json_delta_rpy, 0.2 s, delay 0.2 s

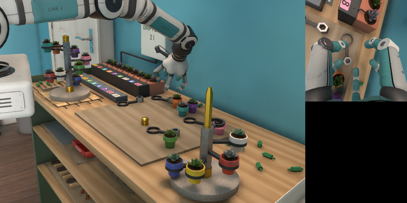R 723 467 98, 0 57 -82, 95 -26 -18, 74, tips 0 -45 147, 42 -14 147, 26 36 147, -26 36 147, -42 -14 146. Camera 160 -844 504, 33 89 -33, 94 -35 0

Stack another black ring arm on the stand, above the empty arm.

{"arm": {"position": {"x": -0.1, "y": 0.6, "z": 0.3}}}
